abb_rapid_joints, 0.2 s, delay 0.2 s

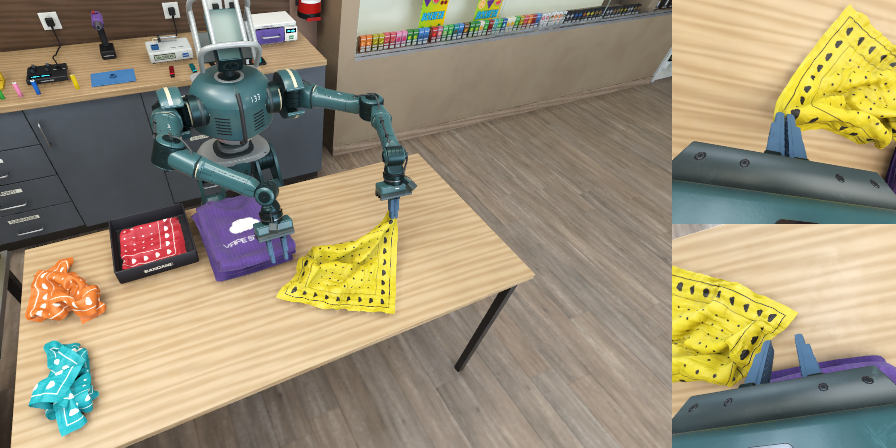R joints 103 11 -114 69 -92 63 61, 628 -48 127, 41 -1 -91, -1 -100 1, 31. L joints 95 48 -95 67 88 -74 14, 625 361 153, 31 -2 -95, -10 -100 -1, 2. Torso joints 352. Base. Camera 1398 -287 1102, -61 34 -72, 43 90 6
T_ROB_R: MoveAbsJ [102.6,10.6,-113.8,68.8,-92.1,62.6,61.2], vmax, fine, tool0;
T_ROB_R: g_MoveTo 30.6;
T_ROB_L: MoveAbsJ [95.4,47.9,-94.7,67.5,88.4,-73.6,14.4], vmax, fine, tool0;
T_ROB_L: g_MoveTo 2.1;
Set_torso [352.3];
Set_base [0.0,0.0,0.0];

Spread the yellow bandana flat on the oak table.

T_ROB_R: MoveAbsJ [102.8,10.6,-113.7,68.8,-92.0,62.7,61.2], vmax, fine, tool0;
T_ROB_L: MoveAbsJ [97.8,58.0,-96.6,78.5,89.9,-77.9,18.8], vmax, fine, tool0;
T_ROB_L: g_MoveTo 0.0;
Set_torso [350.8];
Set_base [0.0,-0.1,0.0];
